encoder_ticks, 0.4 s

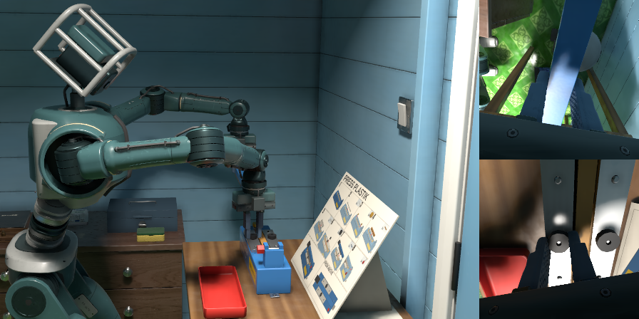R joints 101 18 -112 84 -77 73 -40, 498 -65 897, 0 -1 -100, 98 20 0, 22. L joints 111 57 -116 77 103 -85 -73, 519 405 972, 0 -1 -100, 100 -1 0, 25. Torso joints 366. Base. Camera 230 -1763 1477, 13 97 -21, 99 -13 2
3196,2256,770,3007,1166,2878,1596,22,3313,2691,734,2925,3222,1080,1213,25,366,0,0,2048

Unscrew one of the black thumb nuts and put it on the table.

3179,2265,800,3012,1142,2896,968,0,3316,2692,735,2925,3223,1077,1213,0,365,0,0,2048
